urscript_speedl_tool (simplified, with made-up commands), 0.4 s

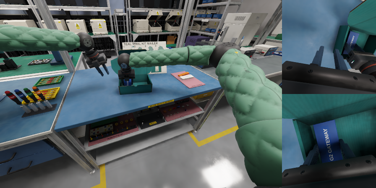R -101 405 642, -4 94 33, 99 0 12, 57. L -246 307 612, 24 96 17, 96 -26 12, 30. Base. Head -8 38. Camera 456, 0 62 78, 100 0 0

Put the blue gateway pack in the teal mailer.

right: speedl(in_tool([-0.023, -0.001, 0.059, 0.00, -0.01, 0.00]), a=5)
right: rq_move(87)
left: speedl(in_tool([-0.001, 0.000, -0.001, 0.00, 0.00, 0.00]), a=5)
left: rq_move(184)
set_base([0.000, 0.000, 0.002])
set_head([0.00, 0.00])
